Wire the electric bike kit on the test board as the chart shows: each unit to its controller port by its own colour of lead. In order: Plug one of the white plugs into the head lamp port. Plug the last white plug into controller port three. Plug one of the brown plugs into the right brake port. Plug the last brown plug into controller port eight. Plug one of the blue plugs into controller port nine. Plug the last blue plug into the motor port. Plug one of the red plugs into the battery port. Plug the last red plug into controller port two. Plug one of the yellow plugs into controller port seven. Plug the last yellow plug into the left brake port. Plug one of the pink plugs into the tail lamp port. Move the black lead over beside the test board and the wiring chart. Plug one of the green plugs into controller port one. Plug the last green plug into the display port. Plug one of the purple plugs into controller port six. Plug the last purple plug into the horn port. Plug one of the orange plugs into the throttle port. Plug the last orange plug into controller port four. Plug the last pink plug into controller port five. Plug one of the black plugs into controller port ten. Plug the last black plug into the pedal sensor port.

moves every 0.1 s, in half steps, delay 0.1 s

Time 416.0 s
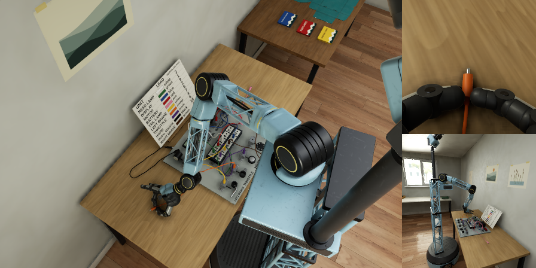C558 R443908399434571476454487588005t500483658i530619662m500511661r470620661e512763477

R498434499t500507496i500492506m500489494r500492506
R498430499i500492505m500488493r500492506
R500444500t500508496i500492505m500487493r500493505
R500464500t500508495m500487492r500496503
Rt500509495i500495503m500486492r500499500
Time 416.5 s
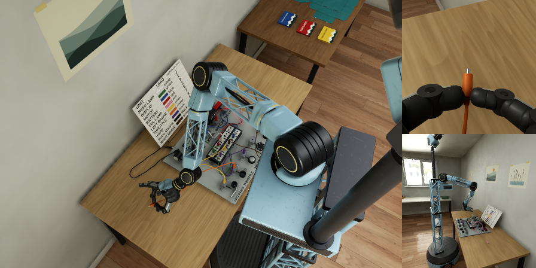C558 R443893399434572476454487588005t500483658i530607670m500511661r470610669e509750480

Rt500508495i500495503m500487492r500499500
Ri500495503r500499501
Ri500495502r500494503
R503490504503496499500r500495503
R508474511506488497500i500497501r500501499
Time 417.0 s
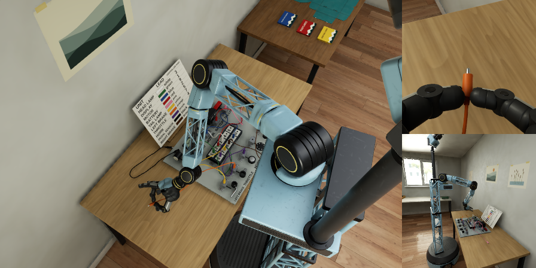C558 R443892399434571476454487588005t500483658i530599674m500511661r470608671e509748480

R516450522513476493500i500497501r500507496e482414504
R525428534521466491500t500509495m500486491e496382516
R532414539528460490500
R535410541529458492500t500511494m500483490e511370510
R533408540529456492500t500512493m500481488e532374517
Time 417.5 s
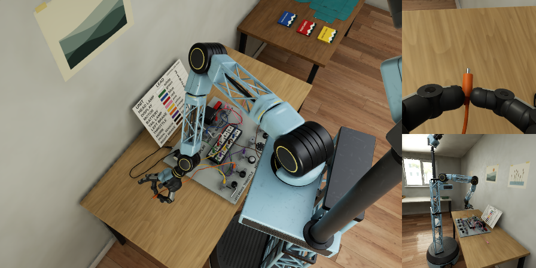C558 R449877405444579473435478572005t500483658i530595676m500511661r470607671e505724481

R539404543530456495500t500514492m500479486e530372507
R541404546531454501500t500514491m500478485e527366496
R552420556534452504500t500515491i500501500m500476484r500501499e531380492
R566440573535450507500i500502499
R578466588531450510500t500516490m500475483
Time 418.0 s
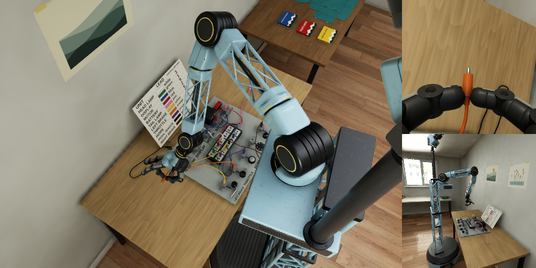C558 R460853417455586477413463531005t500483659i530595676m500511661r470608670e513691482

R583488595530454511500m500475482r500497501
R585500596528456515500t500517489i500499500m500474481r500496503
R586502595525458517500i500499501r500494503
R586500595523458517500
R588500596523458512500i500499501r500499500e622492539
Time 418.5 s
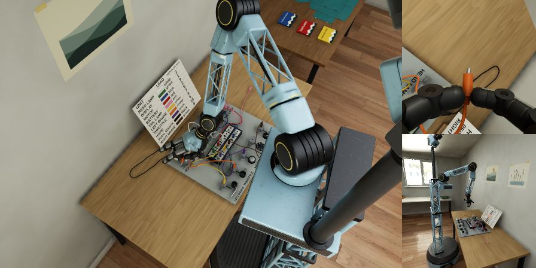C558 R482849441453586482416450481005t500483659i530596675m500511661r470605672e534681489

R584500594527458505500r500497501e594480520
R582500593531458501500r500495502e559470504
R581500592534458500500e539468495
R582500593536458501500i500499500r500495502e528472494
R583506591537456506500
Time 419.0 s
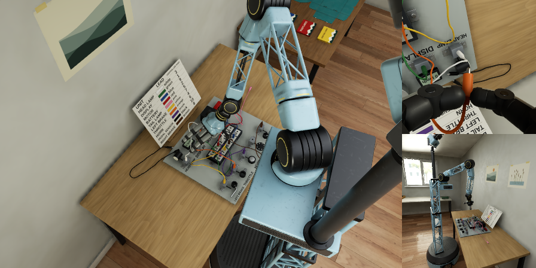C558 R505849466455588486435457437005t500483659i530595676m500511661r470598675e557675494

R580512589537452511500
R574528579536450517500
R567544571535450520500e550556526
R561556561533448524500e558578531
R554562556529448526500e561590530
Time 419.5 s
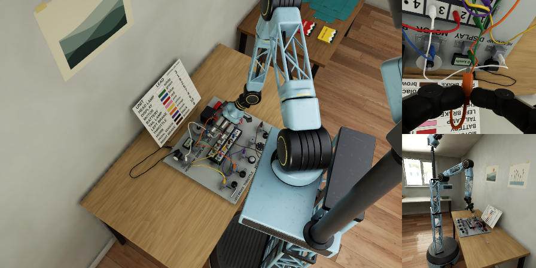C558 R526855488449586493476478405005t500483659i530594676m500511661r470595676e568680497

R552566552523448530500
R549568548520450531500
R538566536514462525500
R525562522508476515500
R511550510505488507500
